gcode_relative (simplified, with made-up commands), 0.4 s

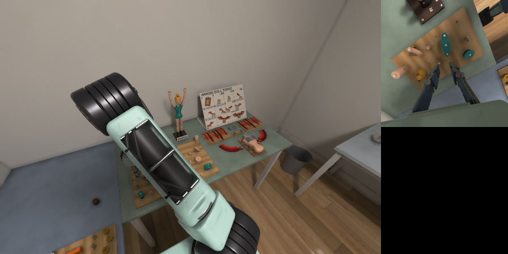R 499 175 86, -1 2 -100, -96 28 2, 32. Base. Camera -3 100 766, 70 -32 -64, -41 -91 0

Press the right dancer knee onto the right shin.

G91 G1 X12.4 Y-7.0 Z0.0 A-0.1 B0.1 C-2.5 S32.0
